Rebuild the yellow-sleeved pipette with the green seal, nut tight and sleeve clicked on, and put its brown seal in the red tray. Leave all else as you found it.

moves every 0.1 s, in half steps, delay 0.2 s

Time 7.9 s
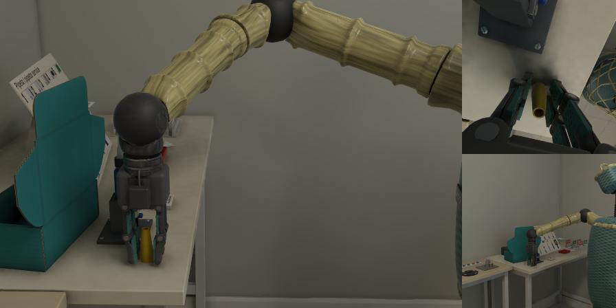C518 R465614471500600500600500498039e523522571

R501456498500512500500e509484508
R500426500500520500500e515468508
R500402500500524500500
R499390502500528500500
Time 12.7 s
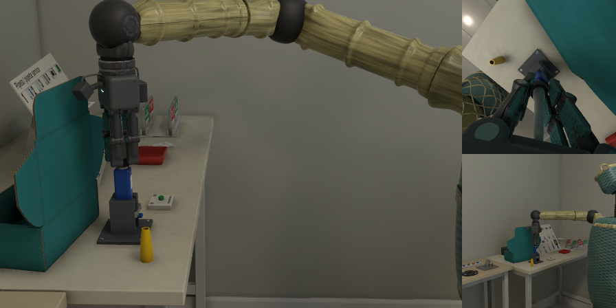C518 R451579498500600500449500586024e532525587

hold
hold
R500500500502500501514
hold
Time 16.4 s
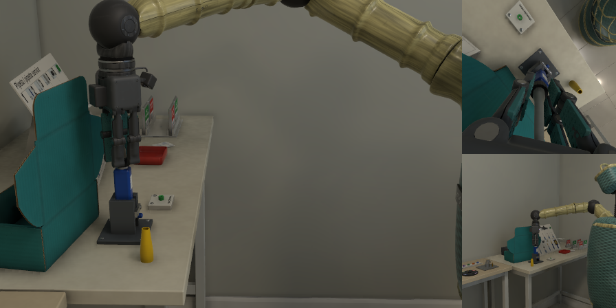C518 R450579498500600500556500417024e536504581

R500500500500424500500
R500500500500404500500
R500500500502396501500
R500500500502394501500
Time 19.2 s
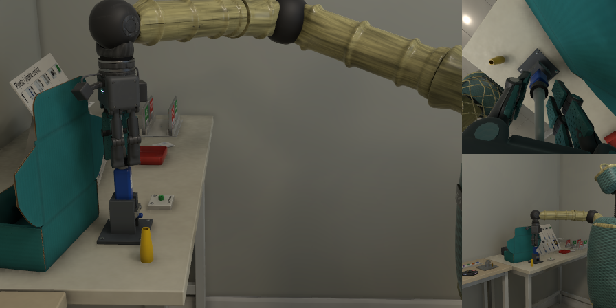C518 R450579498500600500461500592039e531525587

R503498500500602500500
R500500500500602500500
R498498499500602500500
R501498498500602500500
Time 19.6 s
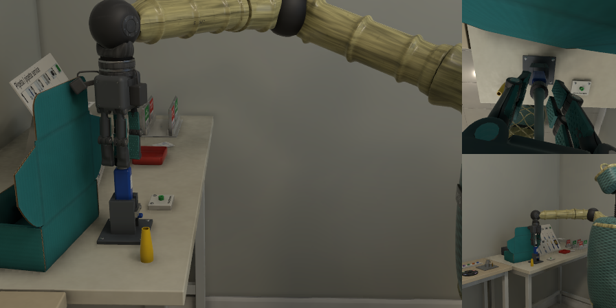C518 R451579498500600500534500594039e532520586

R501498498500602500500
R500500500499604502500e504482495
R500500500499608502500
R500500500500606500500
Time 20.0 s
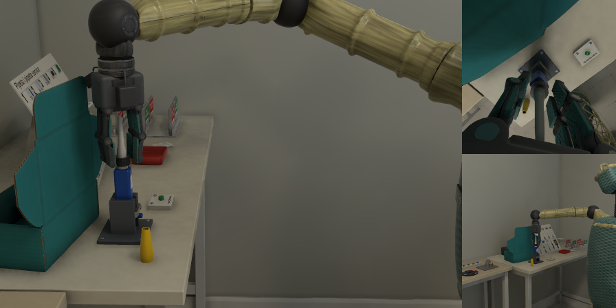C518 R450579498500600500589500545039e534515585

R501498498500606500500
R501498498500606500500
R500498500500602500500
R500500500500582500500
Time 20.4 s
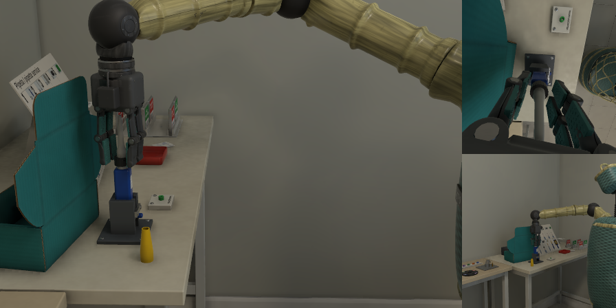C518 R450579497500600500594500467039e535509583

R498500499502554501500
R501500498502526501500
R500498500500508500500
hold
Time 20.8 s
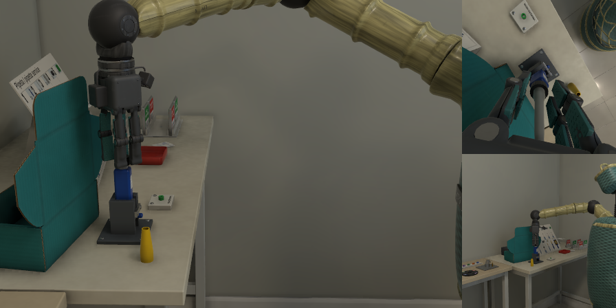C518 R450579498500600500559500419039e536504581

hold
R501500498500500500461
hold
hold
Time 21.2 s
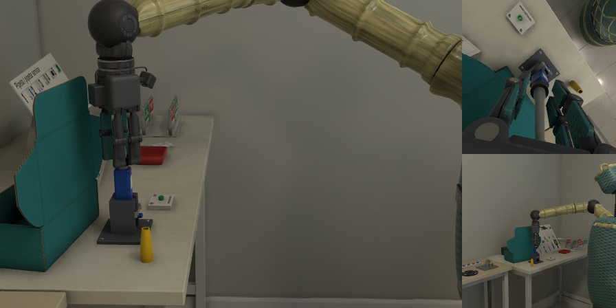C518 R450579498500600500556500417039e536504580

hold
hold
hold
R500500500500476500500
R500500500500450500500
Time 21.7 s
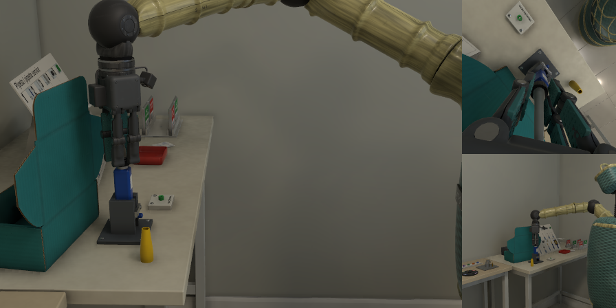C518 R450579498500600500556500417024e536504581

R500500500500426500500
R500500500500406500500
R498500499500394500500
R498500499500392500500
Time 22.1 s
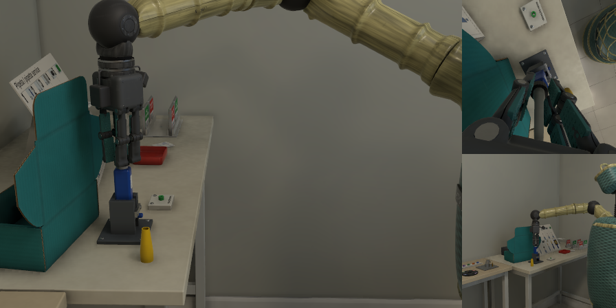C518 R450579498500600500580500440024e536507582

R500500500502392501500
R500500500502394501500e494534513
R500500500500396500500
R500500500500396500500
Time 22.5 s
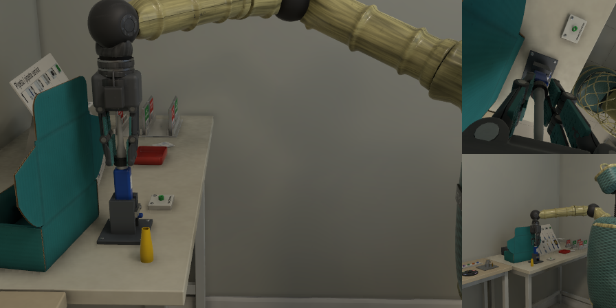C518 R450579497500600500599500515024e534513584

R500500500500398500500
R498500499502398501500
R498500499502398501500
R500500500500398500500
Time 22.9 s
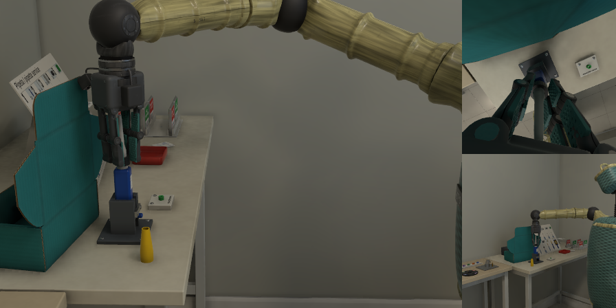C518 R450579498500600500560500580024e533519586

R500500500500398500500
R500500500502398501500
R500500500502410501500
R498500499502430501500
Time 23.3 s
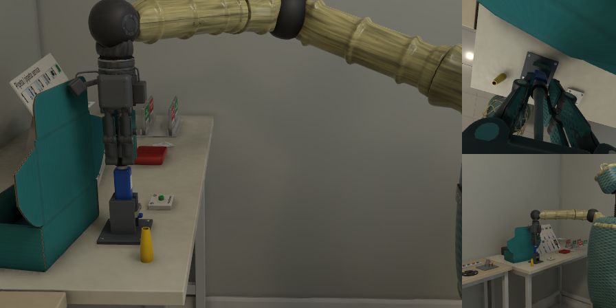C518 R450579498500600500488500599024e532523587

R498500499500456500500
R500500500502482501514
R500500500502496501500
hold
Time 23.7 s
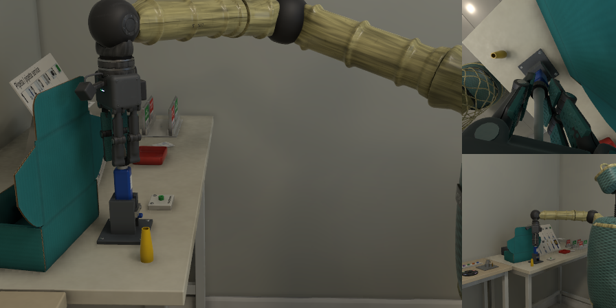C518 R450579498501600500440501580024e531525587

hold
hold
R501500498500514500500
R501500498500536500500e502500501
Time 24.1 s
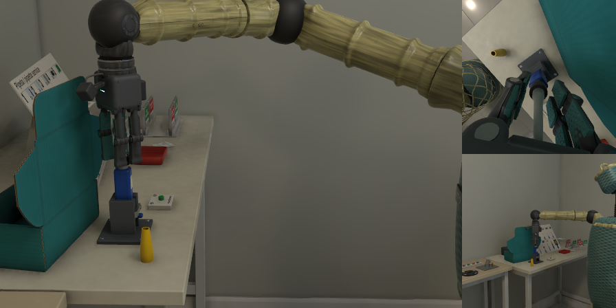C518 R450579498500600500438500579039e531525587

R500500500499562502500
R500500500499586502500
R500498500500598500500
R500498497500602500500
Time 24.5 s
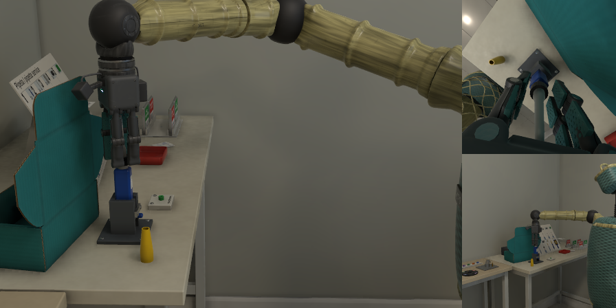C518 R450579498500600500460500592039e531525587

R500500497500602500500
R500498500500602500500e504486498
R500498500500602500500
R500500500499602502500
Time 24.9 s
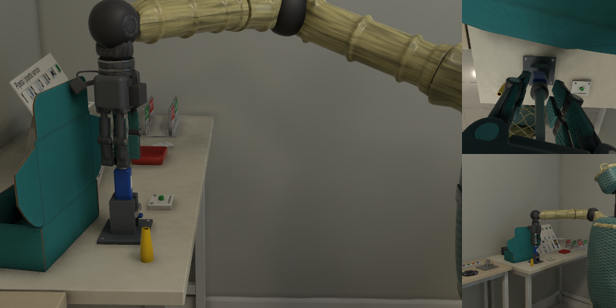C518 R450579497500600500534500594039e532520586

R501500498499602502500
R501498498500604500500
R501498498500606500500
R498498499500608500500
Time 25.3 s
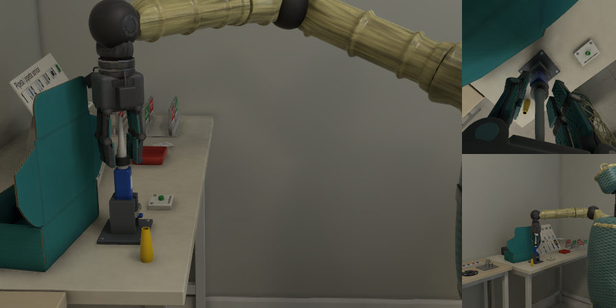C518 R450579498500600500590500544039e533516585

R500498500500608500500
R500500500499606502500
R500500500499600502500
R502500501500582500500
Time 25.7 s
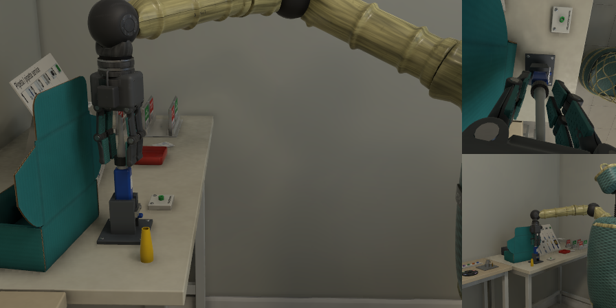C518 R450579498500600500594500467039e535510583

R500498500500556500500
R501498498500528500500
hold
hold
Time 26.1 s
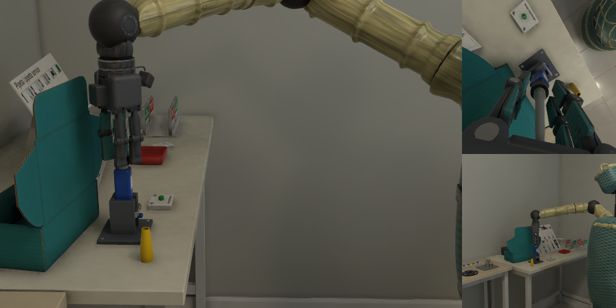C518 R450579498500600500559500419039e536505581

R498500499500498500461
hold
hold
hold
